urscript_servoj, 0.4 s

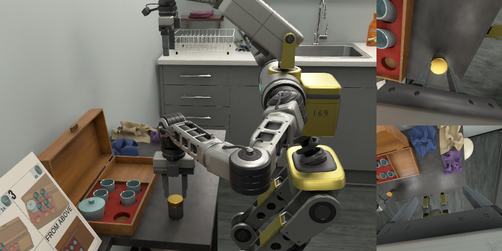R joints 148 22 -127 73 -38 100 -143, 438 -157 1181, 0 0 -100, 0 -100 0, 110. L joints 69 73 -71 124 84 -93 -37, 353 293 859, 0 0 -100, -100 -5 0, 40. Torso joints 335. Base. Camera 178 1212 1452, 13 -91 -38, -99 -13 -3
servoj([2.5900, 0.3795, -2.2146, 1.2673, -0.6661, 1.7482, -2.4876]) # right
rq_move(0) # right
servoj([1.2039, 1.2657, -1.2351, 2.1590, 1.4702, -1.6197, -0.6499]) # left
rq_move(162) # left
set_torso([0.335])
set_base([0.000, 0.000, 0.0000])

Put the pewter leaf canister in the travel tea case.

servoj([2.5897, 0.3802, -2.2151, 1.2701, -0.6666, 1.7461, -2.4867]) # right
servoj([1.2049, 1.2653, -1.2335, 2.1587, 1.4719, -1.6218, -0.6500]) # left
rq_move(130) # left
set_base([0.000, 0.000, -0.0001])
